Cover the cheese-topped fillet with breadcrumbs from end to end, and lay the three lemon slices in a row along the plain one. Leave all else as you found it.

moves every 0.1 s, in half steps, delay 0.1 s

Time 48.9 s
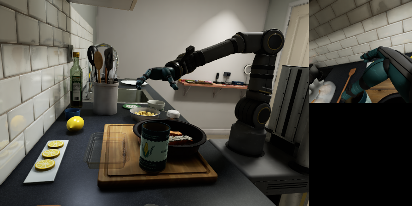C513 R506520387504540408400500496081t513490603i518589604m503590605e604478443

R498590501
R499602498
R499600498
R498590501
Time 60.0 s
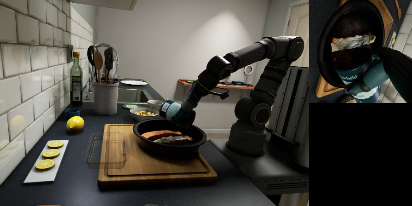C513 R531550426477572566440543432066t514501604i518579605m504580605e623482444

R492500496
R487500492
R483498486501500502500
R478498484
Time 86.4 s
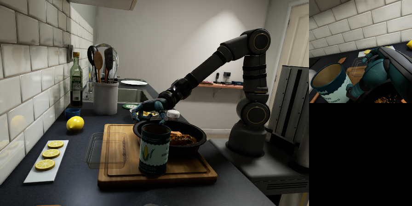C513 R500546386499549413400500500038t513504598i513572595m505537562e589479439

R383518476525526494500t500503501i500494498m500500499
R382518470525528494500t500501497i500500499m500499500
R389518466523526495500t500503499i500499500
R396516464520526496500t500499497i500503500
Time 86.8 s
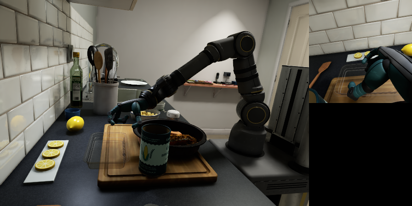C513 R481550382490561421401503514033t513507596i513569594m505537562e576484440

R401516460520524498500
R401516454520524498500m500501500e463554363
R398516449524524497500e464576352
R393516448524526497500
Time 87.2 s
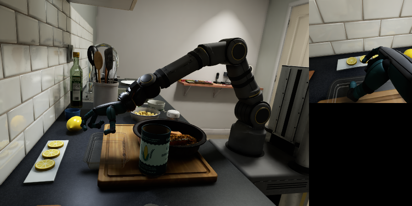C513 R464554376483570431404504528035t513506593i513572594m505536562e566491426

R395520445525526498500
R411536451521522500500
R433552460516514499500
R457556478
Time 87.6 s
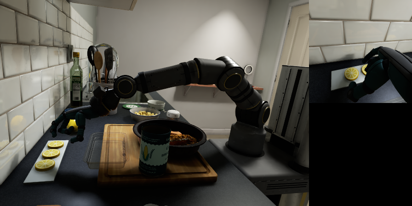C513 R445558369476579443409502541036t513506593i513572594m505537562e557510406

R474548489
R489530497501502502500
hold
hold
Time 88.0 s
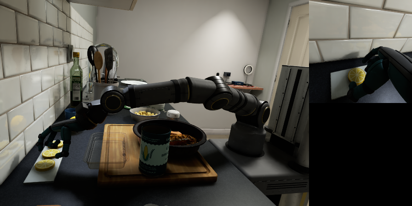C513 R440566365474581448410500544036t513506593i513572594m505537562e551523404

hold
hold
hold
hold
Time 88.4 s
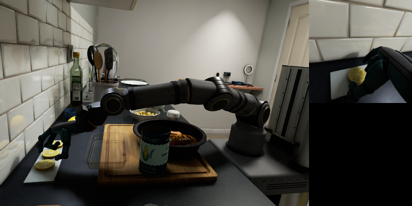C513 R440567365474581448410500545036t513506593i513572594m505537562e551524404

hold
R501496502
hold
hold
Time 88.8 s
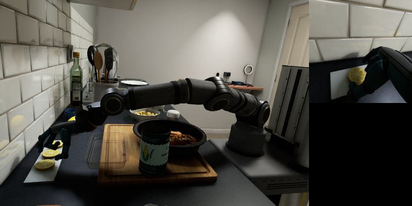C513 R440567365474581448411500545036t513506593i513572594m505537562e551523404

hold
hold
hold
hold
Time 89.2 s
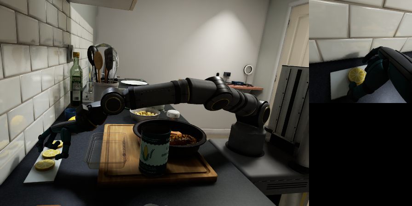C513 R440567365474581448410500545036t513506593i513572594m505537562e551523404

hold
hold
R499502503
R496512501500504500500
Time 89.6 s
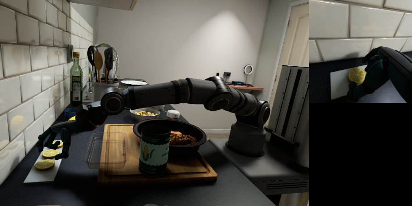C513 R440567365474581448410500545036t513506593i513572594m505537562e551523404

R491524499500508500500
R487534498500510500500
R487538500499510498500
R490534501
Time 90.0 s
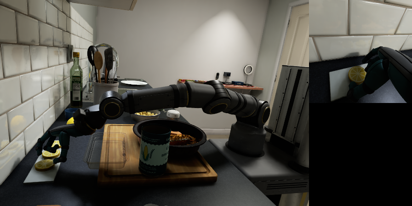C513 R438570365472581449412500548036t513506593i513572594m505537562e550527403

R494526502500504500500
R498516501
hold
Rt500500501
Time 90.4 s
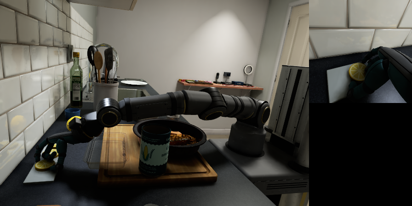C513 R437574365470581449414500550035t513506593i513572594m505537562e548532404

Rt500500501
Ri499501501
hold
hold
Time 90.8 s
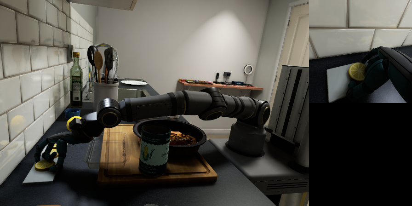C513 R437574365470581449414500550035t514507593i513572594m505537562e548532404

Rt499500500i498501501
hold
Rt498501499i499498498
Rt499507497i500492497
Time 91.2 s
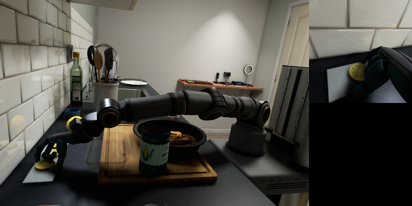C513 R437574365470581449414499550035t514507594i513572594m505537562e548532404

Rt500510498i501492499
Rt498501499i500501501m500500499
Rt499499499i500502499
hold
